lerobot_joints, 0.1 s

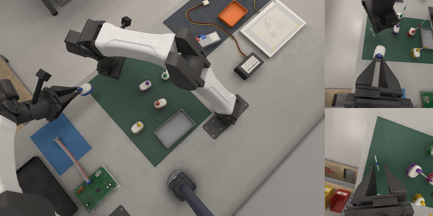R joints 29 40 62 77 100 -90, 486 -151 877, 9 -15 -98, -87 -48 0, 24. L joints 14 30 80 58 46 102, 456 46 946, -3 -71 -70, -99 9 -6, 13. Camera 125 -22 1556, 16 -15 -97, -68 -73 0
{"right_j1.pos": 28.6, "right_j2.pos": 40.4, "right_j3.pos": 62.2, "right_j4.pos": 77.0, "right_j5.pos": 100.1, "right_j6.pos": -90.4, "right_grip.pos": 32, "left_j1.pos": 14.2, "left_j2.pos": 29.9, "left_j3.pos": 80.3, "left_j4.pos": 57.8, "left_j5.pos": 45.7, "left_j6.pos": 102.4, "left_grip.pos": 17}

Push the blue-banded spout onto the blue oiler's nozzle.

{"right_j1.pos": 30.8, "right_j2.pos": 43.5, "right_j3.pos": 61.9, "right_j4.pos": 74.4, "right_j5.pos": 100.2, "right_j6.pos": -90.1, "right_grip.pos": 32, "left_j1.pos": 9.5, "left_j2.pos": 27.6, "left_j3.pos": 80.4, "left_j4.pos": 58.1, "left_j5.pos": 45.2, "left_j6.pos": 103.2, "left_grip.pos": 4}
